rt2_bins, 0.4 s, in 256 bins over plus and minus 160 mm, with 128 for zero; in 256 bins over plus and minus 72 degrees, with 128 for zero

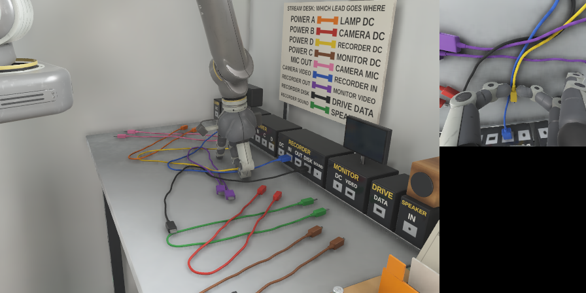R 538 -165 866, 13 -1 -99, 46 89 5, 8, tips 0 -15 158, 30 113 166, 0 16 158, -30 106 171. Base. Camera -112 -824 1267, 62 71 -34, 75 -66 0

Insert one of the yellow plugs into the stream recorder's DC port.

0 128 128 128 128 128 128 216 128 114 132 128 138 120 128 142 133 128 140 118 128 128 128
